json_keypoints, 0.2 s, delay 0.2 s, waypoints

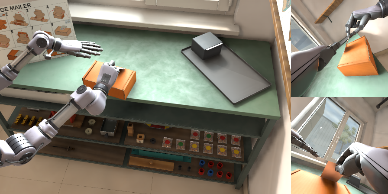R 788 -45 940, 66 56 -50, 52 14 84, 0, tips 15 42 124, 21 52 125, 5 55 125, -12 43 56, -28 40 50. L 742 118 892, 30 -23 -93, -79 49 -37, 28, tips 56 -104 74, 30 -140 101, 5 -153 103, -20 -144 98, -44 -122 85. Base. Camera 302 -908 1866, 41 51 -76, 77 -64 -2
{"right": {"points": [709.2, -113.1, 999.9, 783.1, -46.8, 931.8, 793.5, -44.0, 948.7], "thumb": [15.3, 41.9, 123.6], "index": [20.9, 52.2, 125.0], "middle": [5.0, 55.0, 124.9], "ring": [-11.8, 42.8, 55.7], "little": [-27.8, 40.4, 50.5]}, "left": {"points": [706.5, 144.7, 1003.1, 723.4, 129.3, 882.9, 760.8, 105.9, 900.6], "thumb": [55.9, -103.9, 74.4], "index": [29.9, -139.9, 101.2], "middle": [5.0, -153.0, 103.0], "ring": [-20.1, -144.2, 97.8], "little": [-44.3, -122.1, 85.4]}, "base": [0.0, 0.0, 0.000]}

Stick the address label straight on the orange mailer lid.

{"right": {"points": [695.7, -121.3, 980.0, 769.7, -55.2, 911.8, 780.0, -52.2, 928.7], "thumb": [17.8, 50.9, 120.6], "index": [19.9, 45.8, 122.5], "middle": [5.0, 52.7, 123.4], "ring": [-11.6, 42.0, 56.2], "little": [-27.6, 40.5, 50.4]}, "left": {"points": [711.6, 127.8, 987.9, 728.4, 112.1, 867.8, 766.1, 88.5, 885.7], "thumb": [57.0, -103.5, 74.4], "index": [29.8, -142.8, 97.3], "middle": [5.0, -153.8, 102.4], "ring": [-20.5, -144.1, 97.9], "little": [-43.9, -121.7, 86.0]}, "base": [-0.3, 0.3, 0.000]}
